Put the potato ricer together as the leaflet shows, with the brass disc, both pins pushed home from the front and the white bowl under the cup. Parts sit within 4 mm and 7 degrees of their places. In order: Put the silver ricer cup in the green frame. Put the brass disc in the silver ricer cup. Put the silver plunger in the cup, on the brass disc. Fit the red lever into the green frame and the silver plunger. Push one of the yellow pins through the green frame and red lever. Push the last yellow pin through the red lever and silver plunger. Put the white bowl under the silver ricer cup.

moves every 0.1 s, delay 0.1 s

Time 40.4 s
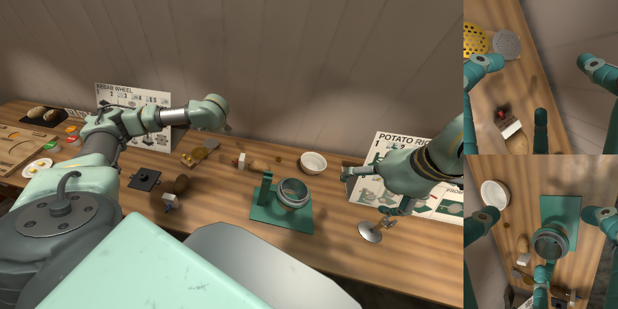C549 R584589305510594533425530440098t500443647i549528647m450528647e631544240 L480613393490571570503430571088t500552647i545474647m455474647e416576340 E530549

R550457465514520499500 L475543504484494516500
R550459465514520499500 L473546504481496511500
R551462464514520499500 L472546505479497507500
R552466462514520499500 L472544505477498501500
R553469461514520499500 L474541505477499496500
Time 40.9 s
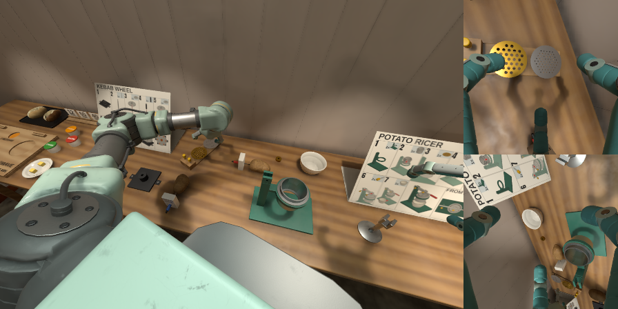C549 R605572292522585547413539470098t500443647i549528647m450528647e637538213 L469631395470580552511449585088t500552647i545474647m455474647e420579341 E530549

R554476460514521499500 L477536504477501492500
R555484459514520499500 L479533504478503489500
R555496459512519499500 L481530504479504487500
R553507459511516499500 L483528504480505486500
R549519462508512499500 L485526503481505485500
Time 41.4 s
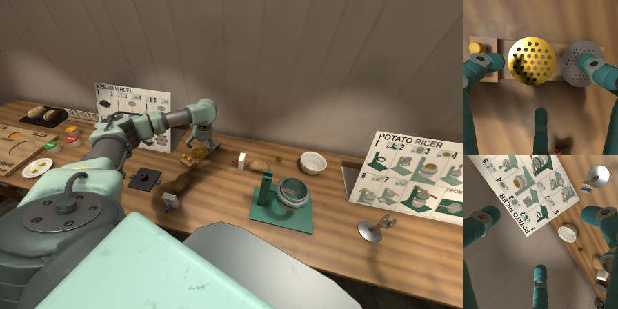C549 R628563276537575554410543503098t500443647i549528647m450528647e635543185 L460647397479595524509478597088t500552647i545474647m455474647e417581339 E530549

R543528466505508499500 L487523503483506485500
R533529473 L491518502487505487500
R522524480 L494512501491504490500
R512515489 L496506500
hold
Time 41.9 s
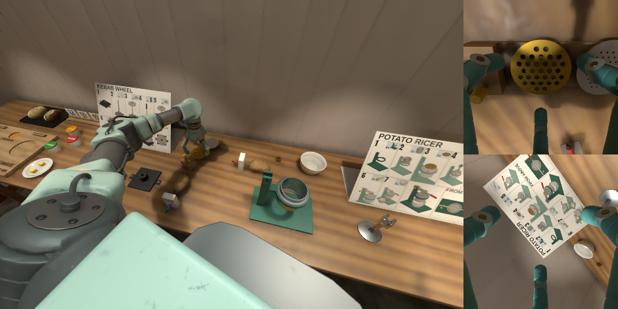C549 R644573264544571555411543516098t500443647i549528647m450528647e628548164 L456657398498600502513498599088t500552647i545474647m455474647e418584339 E530549

hold
hold
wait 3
R498498499
hold
hold
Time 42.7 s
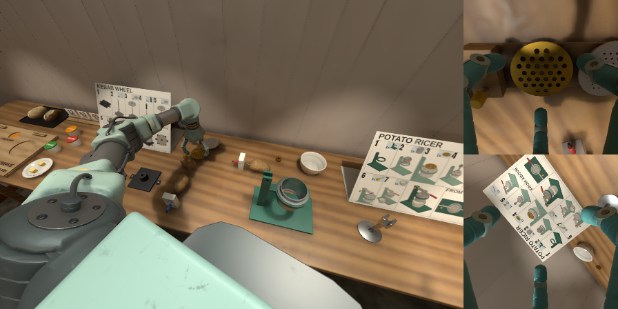C549 R646575263544571555411543516098t500443647i549528647m450528647e627549162 L455658398500600501514499599088t500552647i545474647m455474647e418584338 E530549

hold
R499499499 L500501500
L500504500499500500500
L500508500
L499511501
L499511501
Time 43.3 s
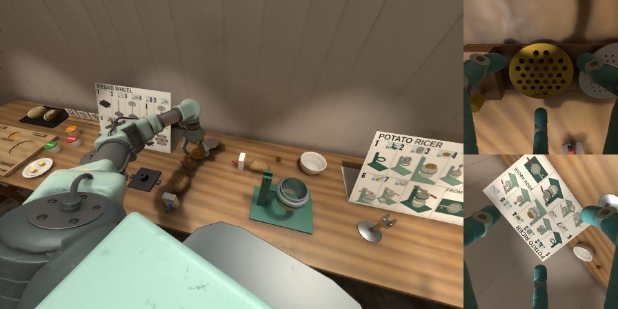C549 R646575263544571555411543516098t500443647i549528647m450528647e627549162 L455660398500600500514500599088t500552647i545474647m455474647e420586339 E530549

L499510500
L500507500
L499505499
L499503499
Li501498500
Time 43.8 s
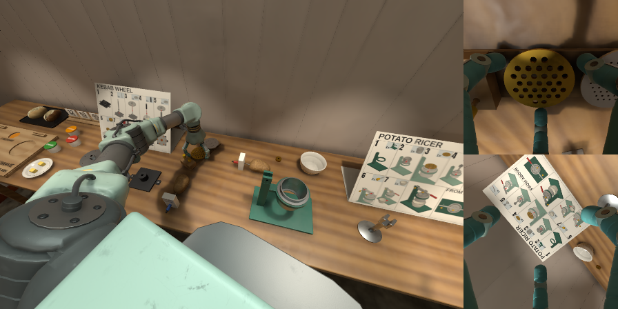C549 R646575263544571555411543516098t500443647i549528647m450528647e627549162 L455663398500600500514501599088t500552647i545475647m455474647e422587339 E530549

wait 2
Lt500496500i496500500m503502500
Li495501500m504502500
Lt500495500i495501500m504502500
Lt500495500i495502500m504502500
Lt500495500m500500499
